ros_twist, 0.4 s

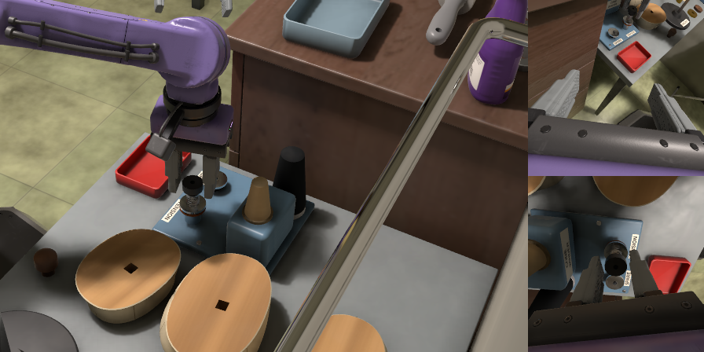R 559 88 81, 0 0 -100, -88 -47 0, 37. L 351 321 158, 58 -59 -56, -64 -76 14, 94. Camera 1088 -497 838, -42 59 -68, 78 62 6

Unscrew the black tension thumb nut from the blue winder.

right_twist: {linear: {x: 0.000, y: -0.001, z: -0.001}, angular: {x: 0.00, y: -0.01, z: -0.51}}
right_gripper: {position: 0.037}
left_twist: {linear: {x: 0.000, y: 0.000, z: 0.000}, angular: {x: 0.00, y: 0.00, z: 0.00}}
left_gripper: {position: 0.094}
